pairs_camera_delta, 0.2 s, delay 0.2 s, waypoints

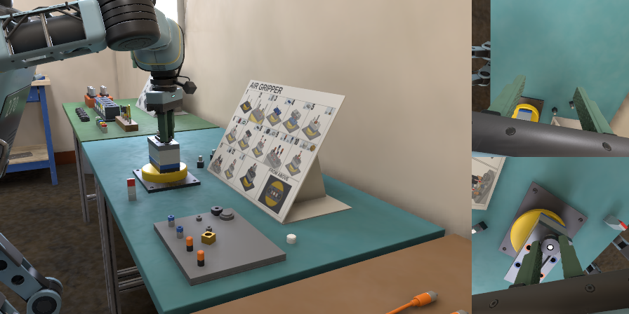R -183 -57 1085, 0 96 28, -33 26 -91, 24. L -303 -316 1381, 1 96 27, 90 -13 41, 68. Base. Camera 381, -1 -96 -28

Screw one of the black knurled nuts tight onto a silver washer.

R: position x=+0 y=-1 z=+0 rotation rx=+0.2 ry=+26.2 rz=+7.6 grip=-24 | L: position x=+0 y=-1 z=+0 rotation rx=-0.1 ry=+0.1 rz=+0.0 | base forward=+0 left=+0 turn_left=+0.0
